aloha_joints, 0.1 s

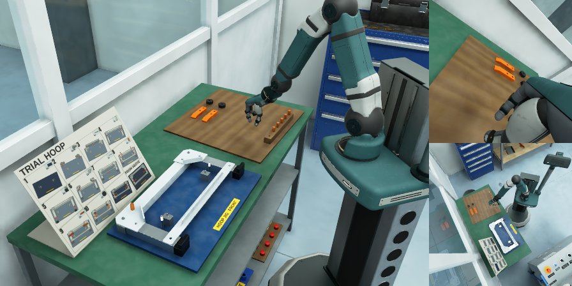R joints 68 20 134 -11 0, 244 -417 925, 0 0 -100, 37 -93 0, 10, tips 15 29 124, 15 65 126, 7 43 74. Torso joints 647. Base. Camera 817 875 1746, -25 -80 -55, -95 30 1
[1.190, 0.355, 2.331, -0.188, 0.006, 0.11, 0.015, 0.029, 0.124, 0.015, 0.065, 0.126, 0.007, 0.043, 0.074, 0.647, 0.000, 0.000, 0.000]

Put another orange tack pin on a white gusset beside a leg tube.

[1.327, 0.340, 2.380, -0.227, -0.004, 0.10, 0.015, 0.029, 0.125, 0.015, 0.065, 0.126, 0.007, 0.043, 0.074, 0.647, 0.000, 0.000, 0.000]
